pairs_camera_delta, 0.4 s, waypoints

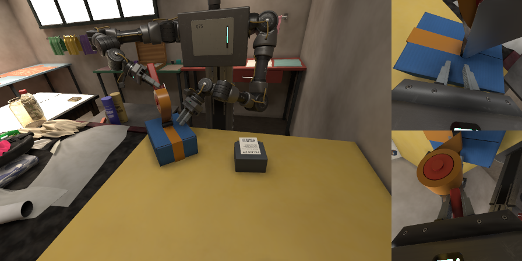R -183 -209 862, 83 52 20, -29 9 95, 22. L -74 -44 898, -61 78 12, -44 -46 77, 30. Base. Camera 1366, -8 -84 -54

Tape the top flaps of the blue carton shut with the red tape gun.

R: position x=-10 y=-3 z=+22 rotation rx=-0.4 ry=+0.0 rz=+0.0 grip=-22 | L: position x=+1 y=+9 z=+4 rotation rx=+0.6 ry=+0.6 rz=-1.0 | base forward=+0 left=+0 turn_left=+0.0
